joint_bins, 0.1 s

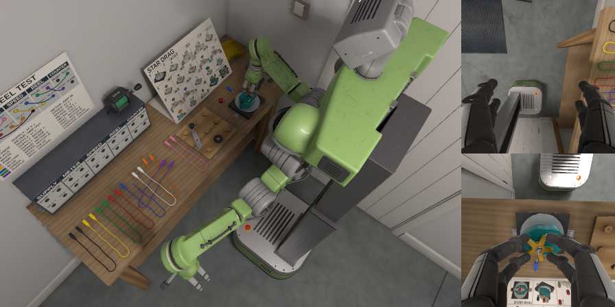R joints 3 -18 53 77 121 146 25, 452 -220 115, 1 0 -100, -5 100 0, 26, tips 19 -21 146, 18 21 146, -18 22 146, -18 -21 147. L joints 80 -27 82 59 115 154 -145, 151 567 190, 1 -1 -100, 100 0 1, 126, tips 18 74 147, 18 -74 147, -18 -74 147, -18 74 147. Torso joints 794. Base. Camera -26 639 1309, 26 -39 -88, -79 -62 4

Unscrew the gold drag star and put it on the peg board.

127 133 120 134 124 135 166 53 128 128 128 128 128 128 128 128 128 128 128 128 128 128 128 128 128 128 128 255 128 128 128 128 128 128 128 128 128 128 128 128 128 128 128 128
